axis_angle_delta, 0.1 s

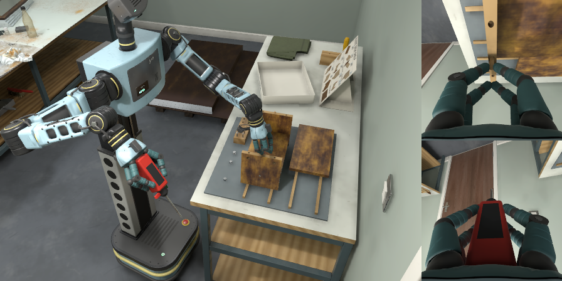R 463 -441 510, 74 -6 -67, 9 100 0, 35, tips 18 -27 129, 19 24 130, -19 25 130, -19 -25 130. L 602 98 243, 34 5 -94, -14 99 0, 4, tips 19 9 131, 19 -11 132, -19 -7 131, -19 6 131. Base. Camera 961 -994 1277, -37 66 -65, 88 47 -3

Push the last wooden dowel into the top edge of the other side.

right position: 0.0 0.0 0.1; gripper: 2.0; thumb: 0.0 3.1 -1.3; index: 0.4 -4.5 -3.0; middle: 0.5 -4.4 -2.7; ring: 0.4 4.5 -2.9
left position: 0.0 0.1 -0.2; gripper: 0.0; thumb: -0.1 -0.5 -0.2; index: 0.2 0.8 -0.3; middle: 0.0 0.4 -0.2; ring: 0.0 -0.4 -0.2
base: 0.0 0.0 0.0
